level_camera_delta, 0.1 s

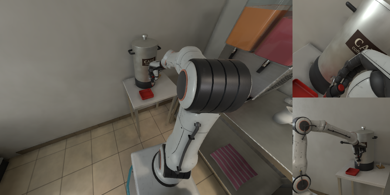R 62 504 685, -3 99 15, -40 -15 91, 34, tips 21 39 176, 34 94 178, 9 95 178, -14 58 93, -31 56 83. Base. Camera 692, 0 74 67, 100 0 0

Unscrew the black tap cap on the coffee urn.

R499498500499520504501t500500500i500500500m500500500r500500501l500500501 B500500500
